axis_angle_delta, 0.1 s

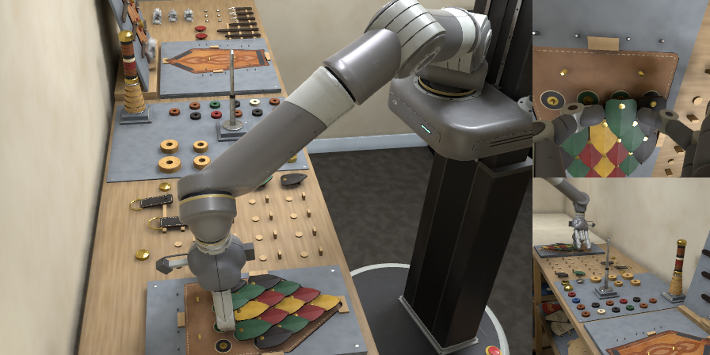R 658 230 31, -11 -11 -99, -22 -97 13, 40, tips 0 -33 158, 30 120 161, 0 31 161, -30 122 159. Base. Camera 864 953 861, -30 -75 -59, -93 36 2

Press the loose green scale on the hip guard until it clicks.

position: 0.1 -0.4 0.7; rotation: 0.35 0.94 0.00 0.5; gripper: 4.1; thumb: 0.0 0.0 0.0; index: 0.0 0.4 -0.4; middle: 0.0 0.0 0.0; ring: 0.0 0.2 -0.2
base: 0.0 0.0 0.0
